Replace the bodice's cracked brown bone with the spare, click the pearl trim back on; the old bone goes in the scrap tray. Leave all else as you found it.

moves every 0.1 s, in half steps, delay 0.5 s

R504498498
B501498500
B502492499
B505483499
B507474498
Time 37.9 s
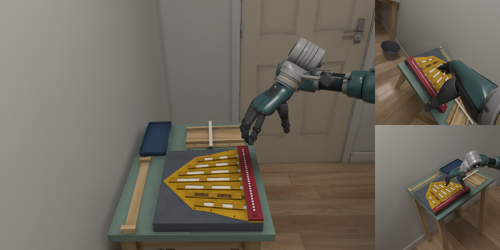C529 R548606421500600499407500464096t515488623i521606624m504606625r487607622l472604602e586598501

B509466498
B511460497
B512456497
B513453497
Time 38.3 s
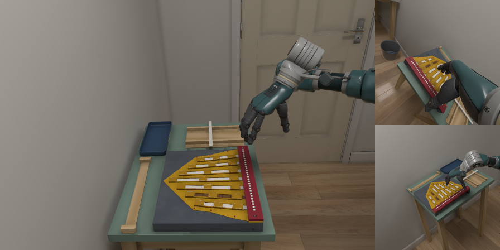C529 R548606422500600500407500464096t515488623i521606624m504606625r487607622l472604602e585598502

B514450497
B514449497
R502500499 B513450497
B513453497
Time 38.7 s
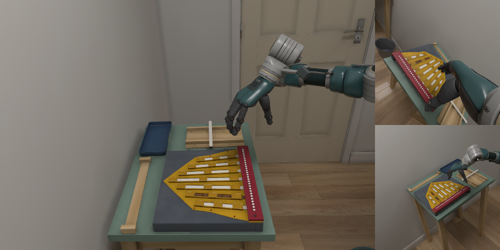C529 R538606436500600499406500465096t515488623i521606624m504606625r487607622l472604602e578598514

B512457497
B511462497
B508468498
B507475499
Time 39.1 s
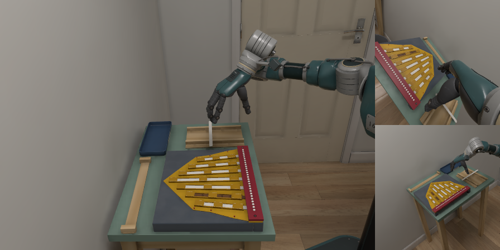C529 R526606455500600499406500466096t515488623i521606624m504606625r487607622l472604602e566598532

B504483499
B502492499
hold
hold
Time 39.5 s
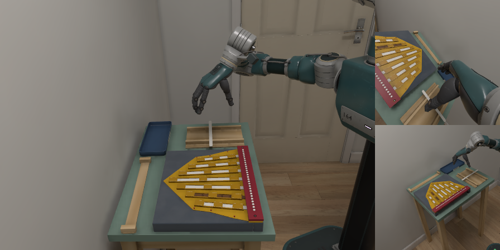C529 R515607471500600499406500467096t515488623i521606624m504606625r487607622l472604602e556598549

hold
hold
hold
hold
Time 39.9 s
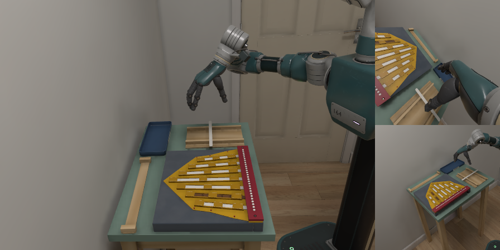C529 R512606477500600499406500467096t515488623i521606624m504606625r487607622l472604602e551598556

hold
hold
Rm500497500
Ri498500500m500480498r500487501l500497502
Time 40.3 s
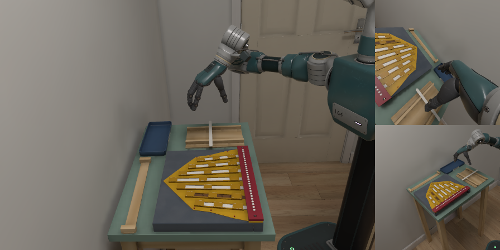C529 R512606476500600499406500467096t515488623i521606624m504606625r487607622l472604602e552598556

Ri496500500m501453483r500460494l502476507
Ri495500500m502444459r502439468l506444494
Rm502459454r503448451l507438465
Ri498500500m502483466r502474452l505460454
Rr501495473l502489463
Rr500500490l500500487
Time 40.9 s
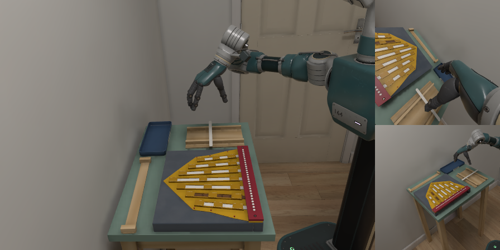C529 R512606476500600499406500467096t515488623i521606624m504601625r487604622l472604602e552598556

Rt500501500i499499500r500500497l500501494
R505502493500502500500t500506501i499493501
R509506482500504500500t500512501i500489501
R518516464500506500500t500514500i500486499
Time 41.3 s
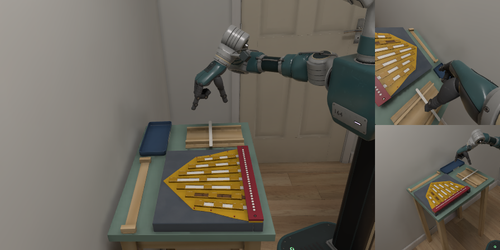C529 R512606476500600499406500467071t515488623i516604624m506544579r490540577l479538576e552598556

R526524449500510500500t500513496i500487492
R528528439501512502500t500512489i500486485
R529528437501514502500t501512484i501489485e465498453
R530528436500514500500t500508488i500497493e468478453
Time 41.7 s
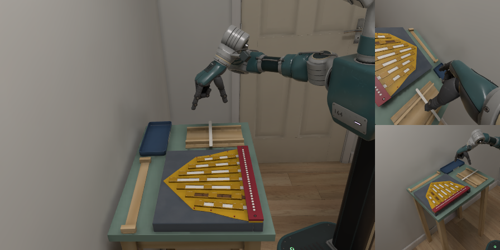C529 R512607476500600499405500467068t515490623i515603624m507543575r490540566l478538560e551598556

R530528436500514500500t500505492i501498496e469468451
R532528435500512500500t499503499i500498500m500500499e469472446
R530528436500512500500t500499500i500500499e471470441
R530530436500512500500t500502500i500499500
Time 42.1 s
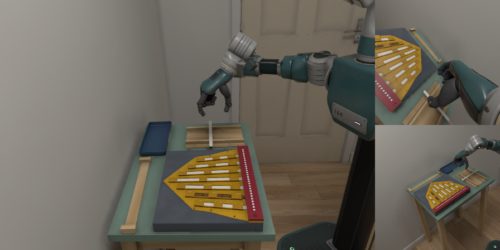C529 R516611467500600499404500474041t515507620i515583618m507543575r490540566l478539559e545600548

R530530436500514500500t501507498i501494498m500500498r500501498l501501498
R530530436500514500500t501512497i502489496m500500497r500500497l501501497
R530528436500512500500t500499499i500501499m500500499r500500499l501500500
R531530437500512500500m500500502r500500502l500500502
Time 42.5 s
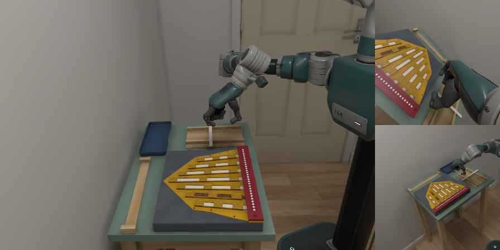C529 R522618453500600500401500483030t516516608i516578608m507543575r490540566l478539559e538595536

R530530438500514500500r500500502l500500502
R528534439500512500500
R528540444500510500500
R521540461500508500500
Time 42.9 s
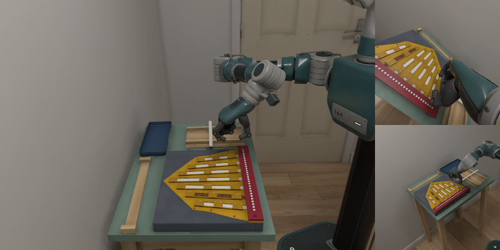C529 R528624440500600500400500493021t516522607i517572607m507543572r490541564l479539558e532594520

R512532479
R505520493500502500500
hold
hold
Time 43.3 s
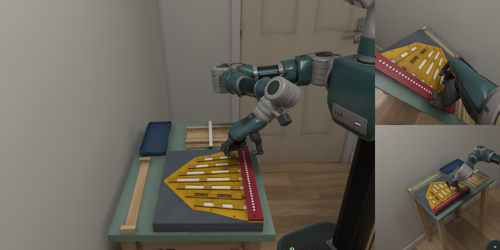C529 R533631427500600500400500502028t516517607i516577607m507543574r490540566l479539559e529597502

hold
hold
hold
R504498498
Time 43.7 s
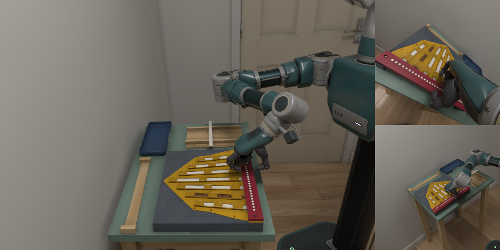C529 R536638421500600500400500506028t516517607i516577607m507543574r490540566l479539559e529600496

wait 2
R504508498e499492503
R504516498e498488505
R503526501e497480508
R503530501e497480508
R503526501e498482505
R502518499500498500500e500490504
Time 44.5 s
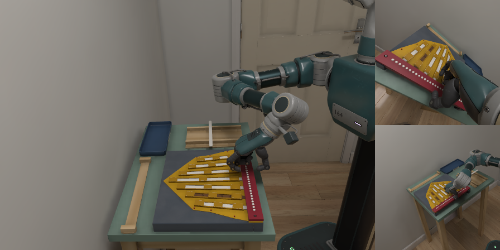C529 R536638421500600500400500507028t516517607i516577607m507543574r490540566l479539559e529600495

Re501498502
hold
R504502500
Rt500502500i500498501
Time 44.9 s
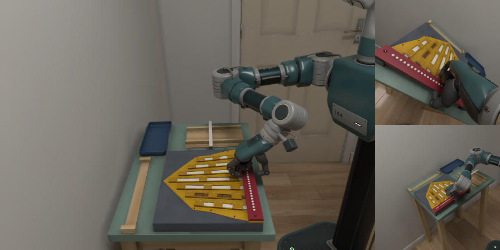C529 R536643421500600500400500507028t516517607i516577607m507543574r490540566l479539559e529597496

Rt501508500i501492501
Rt501512500i501489501
Ri501489501
Rt500503499i500499499
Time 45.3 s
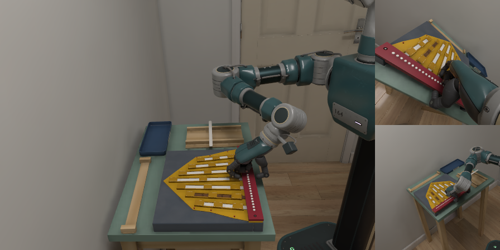C529 R536645421500600500400500506028t516517607i516577607m507543574r490540566l479539559e529596496

Rt500504497i501493496m500500498r500500498l500500498
Rt501510495i503488493m500500497r500500497
Rt501512495i503486494m500500497l501500497
Rt501514495i503484494m500500497r500500497
Rt501515495m500500497r500500497l501501498
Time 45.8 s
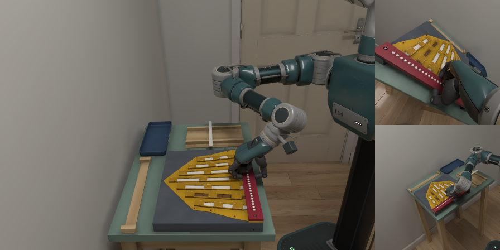C529 R536645421500600500400500506019t516523608i517571608m507543574r490540566l479539559e529596497

Rm500500497l501501498
Rm500500497r500500497l500500498
Rm500500497l500500498
R503500496
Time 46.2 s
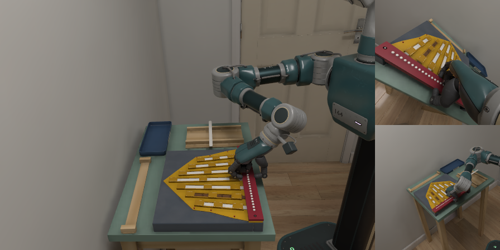C529 R536645422500600500400500506019t517523606i518570607m507543571r490540563l479539557e529596497

R503496496m500500497r500501497l500501498e501490497
R503492496e499476498
R503486496e499470498
R504480498m500501498r500501499l500501499
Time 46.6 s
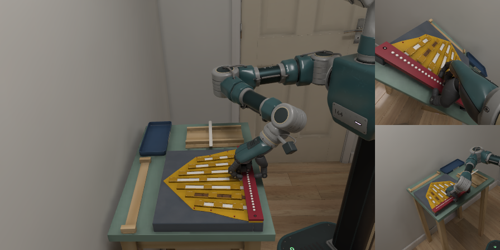C529 R536645422500600500400500506019t517523607i518570607m507544568r490540560l479540554e529596497

R503476496e502466499
R504484498t501517493i502483492r500502499l500501499e500470500
R501488497e502480499
hold
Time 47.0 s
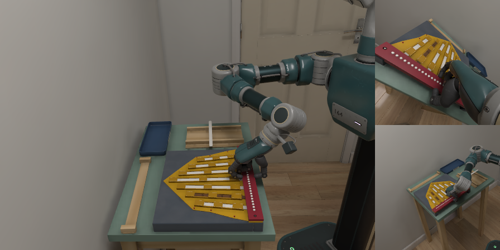C529 R536645422500600500400500506019t517523607i518570608m507544564r490541557l478541552e529594496

hold
hold
R502496499t502516494e501492502
R502494499502502499500t502514495i503485494e501480502
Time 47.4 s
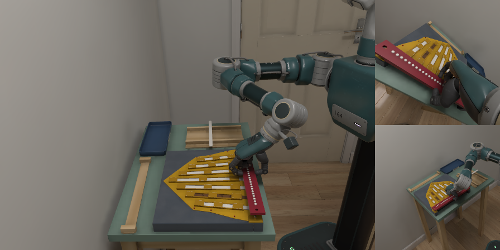C529 R536641421500600500400500506019t516523607i517570608m507545563r490542556l478542551e529588496

R502490499t502513495i503486494e501478502
R503488501t501512495e503474501
R501486502502500499500t501512496i502487495e504472500
R503486501t500511496i501488495e505474497
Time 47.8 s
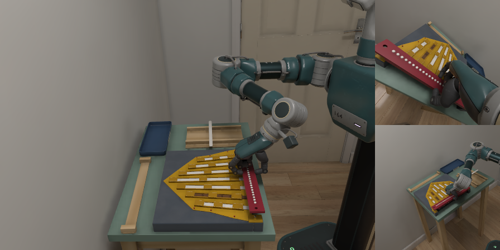C529 R536641421500600500400500506019t516523607i517570608m507545563r490543556l478542551e529587496

R502490499503500501500e503486496
Re501496497
hold
hold
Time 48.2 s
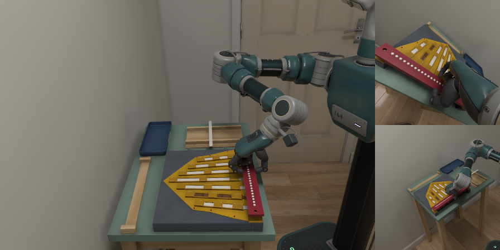C529 R536639421501600501400501507020t517523607i518569608m507545563r490543556l478542551e529582496

R497492499497498499500i502489495
R487486500496496500500
R456488502496496500500t500510496
R425496502497496499500
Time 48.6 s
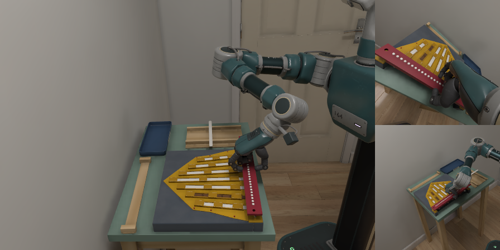C529 R536638422501600502400501507020t517522607i517569608m507545563r490543556l478542551e530579496

R403502502
R394502502498498501500
R391502501
R389502502
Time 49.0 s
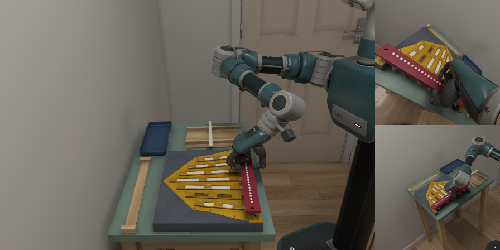C529 R534636422501600500400501505020t517522607i517569608m507545563r490543556l478542551e530578498

R389502502498498501500
R389502502
R390504504
R391502501497498504500
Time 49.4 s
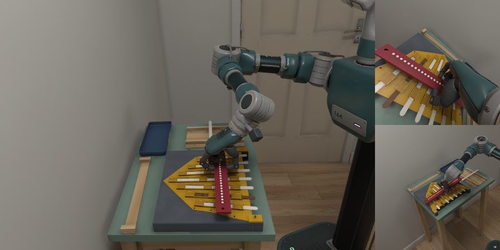C529 R512636422502600499400502503020t517522607i517569608m507545563r490543556l478542551e530579505

R391502501
R391502501
R395502501498500501500
R406502500
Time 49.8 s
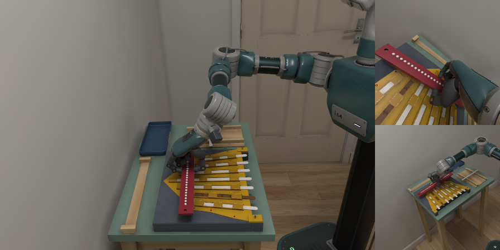C529 R488637423502600499400502502020t517522607i517569608m507545563r490543556l478542551e530582506

R433502500
R461500497497498504500
R483496497
R497498499
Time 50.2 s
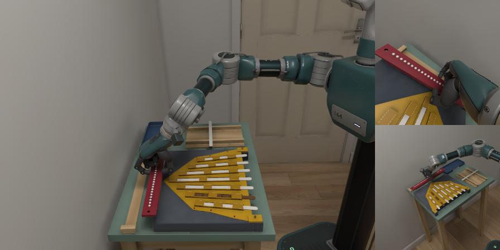C529 R465638424502600498400502501020t517522607i517569608m507545563r490543556l478542551e529584501

hold
hold
hold
hold
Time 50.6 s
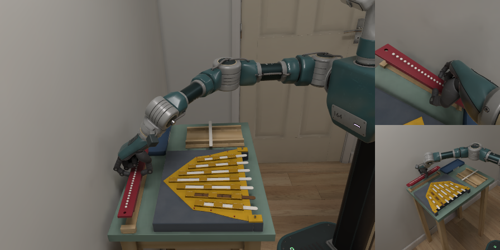C529 R451638424502600496400502500020t517522607i517569608m507545563r490543556l478542551e529587492

R504498498
R505498497
hold
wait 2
R502506499
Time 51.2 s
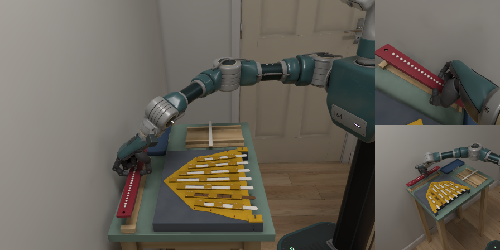C529 R451638424501600496400501500020t517522607i517569608m507545563r490543556l478542551e529587492

R503516501
R504534500
R504542500
R504540498
R504528498500502500500
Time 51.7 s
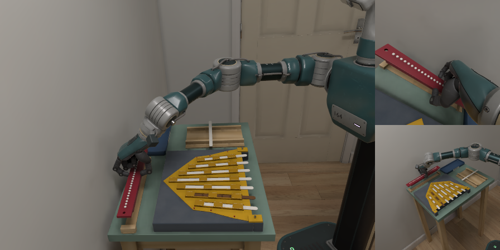C529 R451638424501600496400501500020t517522607i517569608m507545563r490543556l478542551e529587492

R504520500
R504514498t499508497i501491496
Rt500503499i501497499
Rt500499500i500501500
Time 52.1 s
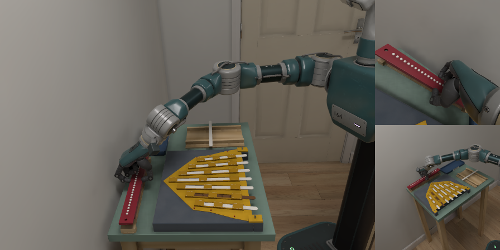C529 R452645424501600496400501500020t517522607i517569608m507545563r490543556l478542551e529590492

Rt500498500i500501500
Rt500497500i500502500
Rt500497500i500502500
Rt499495500i499507499m500500502r500499501l500499501
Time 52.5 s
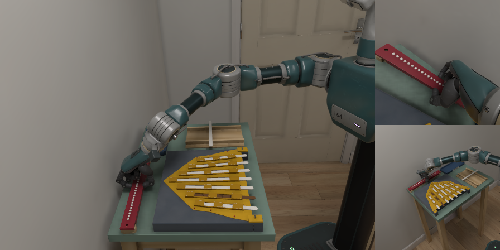C529 R452650424501600496400501501020t517523607i517570608m507545563r490543556l478542551e529593491

Rm500499506r500499502
Rt499498500r500498506l501498505
R503498501i500501500m500500506r500499504l501499503
Rm500500506r500498504l501499506
Rr500498503
Rr500498503l500499504
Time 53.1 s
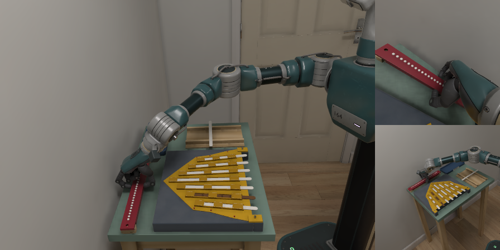C529 R452650424501600496400501501025t517519607i517573608m507545563r490543556l478542551e529593491

Rr500500502l500500502
Rm499500501r500500502l500500501
Rr500501501
R504486498m500500501r500501501
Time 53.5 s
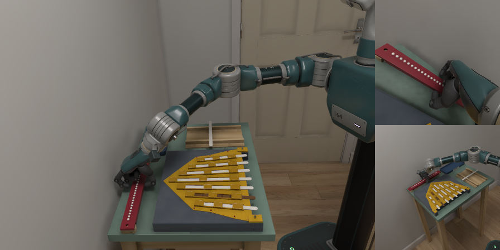C529 R452650424501600496400501501029t516516607i516578607m507544571r490541561l479540555e529593491

R504470498503500501500r500501501
R507448496505502502500
R513438496505504502500
R533450490505502502500
R549472487503498501500t500504499i500497500
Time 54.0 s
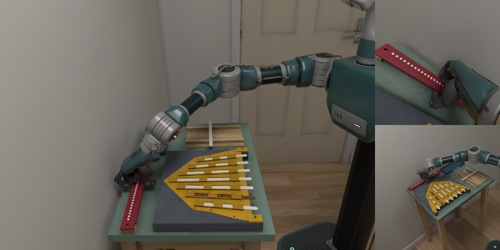C529 R452650424501600496400501501029t516516607i516578608m506544574r491539565l478539559e529593491

R555490486502488499500t501510499i501492500
R554496487500480500500t501507500i500496500
R555500486500470500500t500503499i500498499m500500499r500500499
R561498483500464500500t500497500i500498500m499500500r499500500
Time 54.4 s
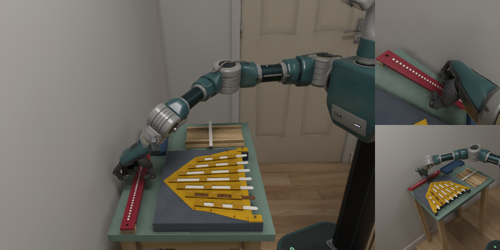C529 R453641423500600499400500502029t516516607i516577608m506544574r491540566l479539559e529588491

R563498482499462498500t500499500i500495500
R564498481499462498500t500501500r500500501
R564500481500462500500t501504500i501496500
R564498481500462500500t501504500m501500500
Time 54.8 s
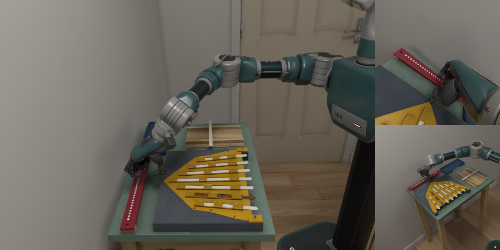C529 R463637421500600500400500495019t517524606i517572608m506544574r491540566l479539559e529585496

R563498482499462498500t501504500i500498500
R563500482499462498500t500501499i500498499
R564500481500462500500t500504498i501494498m500500497r500500497l501500498
R564500481500462500500t500499500i500500501m499500500r499500500l501500500
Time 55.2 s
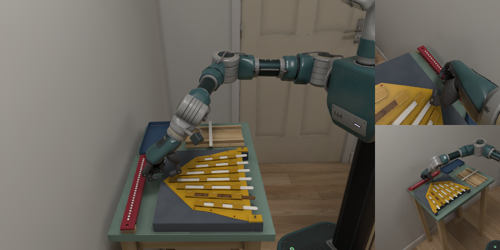C529 R475637417500600500405500469018t516523606i517569608m506543574r490540566l478539559e529585504

R563498482500462500500t500502500i500498500m500500499r500500499
R563500482500462500500t500499501i499503501m500500502r500500502l500500501
R564500484500462500500r500500501
R565500483501462497500
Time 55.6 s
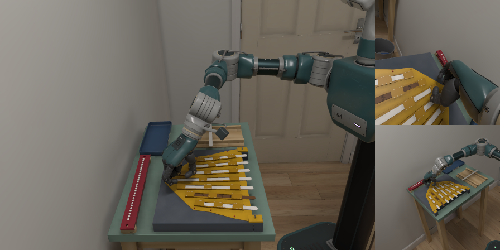C529 R488637414500600500417500444013t517527606i517566607m507543574r490540566l478539559e530585509

R564498481501462497500
R564498479500462500500
R564498481500462500500
R564500484500462500500
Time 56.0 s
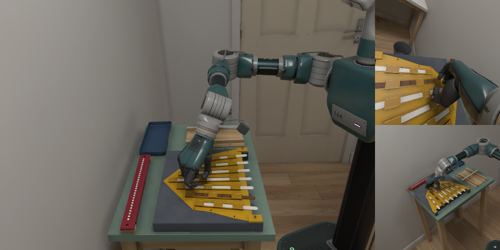C529 R501637410499600500436499423010t517529606i518564607m506543573r490540565l479539559e530586512

R561510483500468500500
R556520483500474500500e498506487
R543526488e498508487
R528522493500494500500
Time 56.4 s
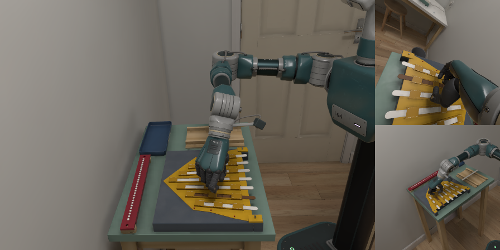C529 R514637406500600500460500408012t517528606i517566608m506543574r490540566l479539559e530587512

R514514497
hold
R504500498
hold
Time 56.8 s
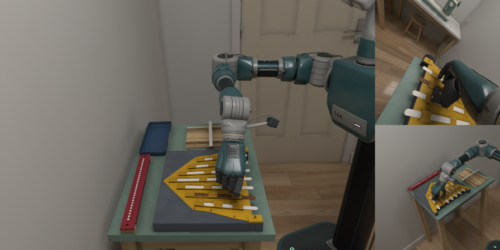C529 R527639403500600500483500402012t517528606i517566608m506543574r490540566l479539559e530588510

R504502498
R504508500
R506516499
R504520500
R504518498
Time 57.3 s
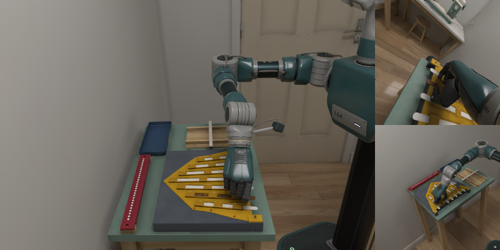C529 R530642402500600500485500401012t517528606i517566608m506543574r490540566l479539559e530589509

R502510499
hold
Rt500502501i500498501
Rt500505501i500496501
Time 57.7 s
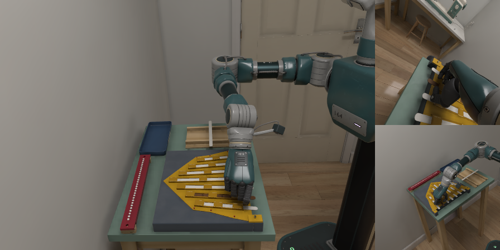C529 R531645402500600500485500401012t517528606i517566608m506543574r490540566l479539559e530590509

hold
Rt500504500i500495501
Ri500495500
hold
Rt500502500i500495500
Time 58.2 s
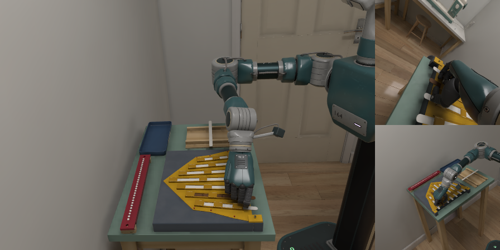C529 R531646402500600500485500401011t517528606i518565607m506543574r490540566l479539559e529592509

Rt500503500i500495501
Rt501500500
Rt500499499i500500499
Rt501502498i501497498m500500499r500500499
